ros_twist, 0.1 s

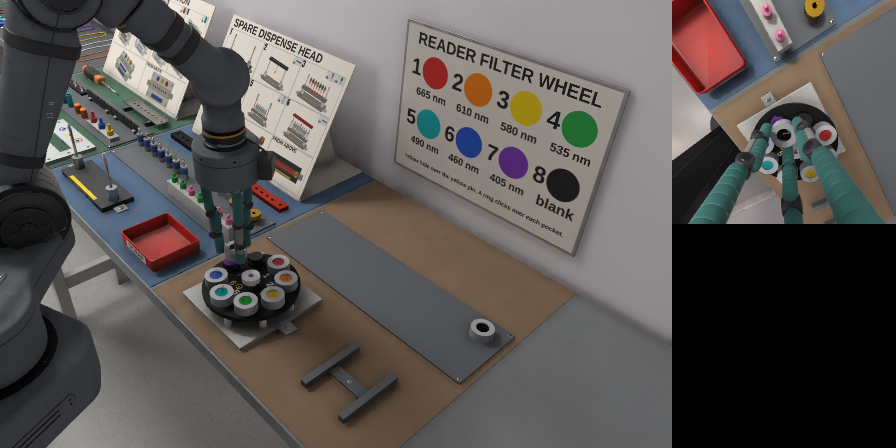R 446 -82 81, 1 0 -100, 99 -16 1, 36. Base. Camera -197 -570 705, 73 35 -59, 44 -90 3

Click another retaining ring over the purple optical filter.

twist: {linear: {x: -0.001, y: 0.013, z: -0.010}, angular: {x: 0.00, y: 0.03, z: 0.10}}
gripper: {position: 0.028}
cmd_vel: {linear: {x: 0.000, y: 0.000}, angular: {z: 0.00}}
